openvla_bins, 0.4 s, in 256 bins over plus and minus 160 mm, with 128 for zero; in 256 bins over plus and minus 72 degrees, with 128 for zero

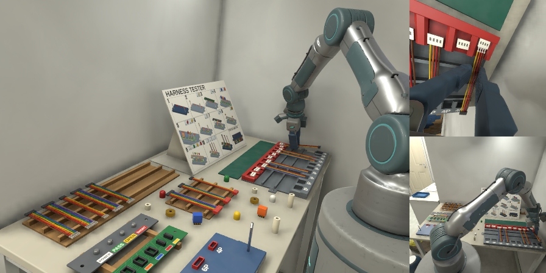R 393 34 1396, 15 84 53, 43 -53 73, 13. Base. Camera 466, 8 -95 -31

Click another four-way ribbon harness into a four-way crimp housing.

126 128 129 130 127 132 22 128 128 128
